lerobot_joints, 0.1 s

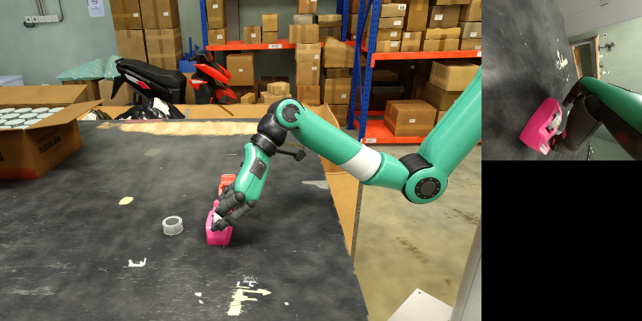R joints 41 23 101 26 -83 -96, 642 -392 68, 38 -59 -72, 72 67 -16, 51, tips 21 10 153, 21 107 154, 9 55 93. Camera 1040 174 508, -58 -70 -42, -76 65 -4
{"j1.pos": 41.4, "j2.pos": 23.1, "j3.pos": 100.8, "j4.pos": 26.4, "j5.pos": -83.0, "j6.pos": -96.1, "grip.pos": 43, "thumb_x.pos": 21.2, "thumb_y.pos": 9.5, "thumb_z.pos": 153.1, "index_x.pos": 21.1, "index_y.pos": 106.8, "index_z.pos": 154.1, "middle_x.pos": 8.7, "middle_y.pos": 54.6, "middle_z.pos": 92.7}

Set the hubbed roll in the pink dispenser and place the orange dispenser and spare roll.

{"j1.pos": 41.4, "j2.pos": 23.3, "j3.pos": 101.5, "j4.pos": 26.4, "j5.pos": -83.8, "j6.pos": -95.7, "grip.pos": 43, "thumb_x.pos": 21.4, "thumb_y.pos": 9.1, "thumb_z.pos": 153.1, "index_x.pos": 21.2, "index_y.pos": 107.0, "index_z.pos": 154.1, "middle_x.pos": 8.7, "middle_y.pos": 54.6, "middle_z.pos": 92.8}
